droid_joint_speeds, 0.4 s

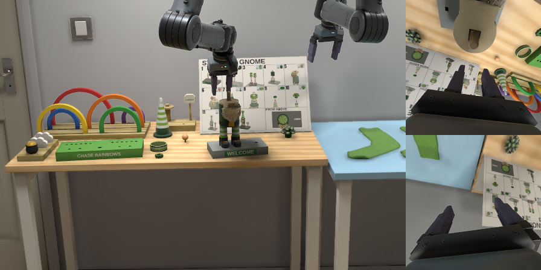R joints -21 -8 4 126 47 -85 -56, 335 -301 273, 31 0 -95, -1 100 0, 94. L joints -21 30 -37 120 8 -68 27, 288 139 203, 35 -8 -93, 23 97 0, 40. Torso joints 786. Base. Camera -1465 908 614, 89 -35 -29, -38 -93 -3

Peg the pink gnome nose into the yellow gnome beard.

[0.00, 0.00, 0.00, 0.00, 0.00, 0.00, 0.00, 0.00, 0.05, -0.24, 0.58, -0.66, -0.69, 0.52, 0.07, 0.58, 0.000, 0.000, 0.000, 0.000]
